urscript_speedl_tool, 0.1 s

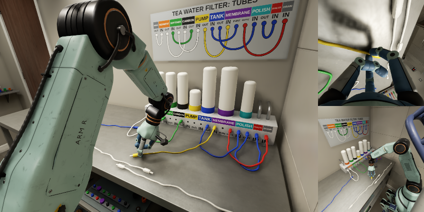R -103 416 547, -40 91 -10, -89 -41 -22, 15, tips 0 29 102, 9 -1 142, -9 -1 142. Base. Camera 430, -2 35 94, 100 6 0

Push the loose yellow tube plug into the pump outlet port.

speedl(in_tool([0.000, 0.000, 0.000, 0.00, 0.00, 0.00]), a=5)
rq_move(218)
set_thumb([0.000, 0.000, 0.000])
set_index([0.000, 0.000, 0.000])
set_middle([0.000, 0.000, 0.000])
set_base([0.000, 0.000, 0.00])
